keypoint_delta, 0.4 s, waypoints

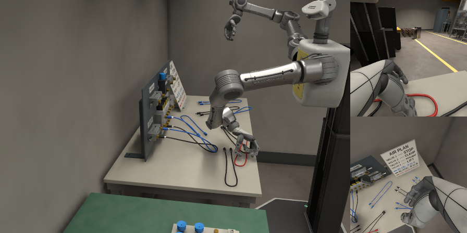R 357 254 2021, 0 66 -75, -51 64 57, 24, tips 15 30 134, 25 71 135, 6 70 135, -11 71 131. L 343 734 1311, -6 83 -56, -99 0 11, 25, tips 15 -22 123, 17 -79 123, 6 -47 80, -11 -44 71. Base. Camera 759, 0 37 93, 100 0 0

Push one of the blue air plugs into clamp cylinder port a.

R500500500503497498498503503t500499499i500500500m500501500 L502428519495500500504500499t500500500i500500500m500500500r500500499 B500500500
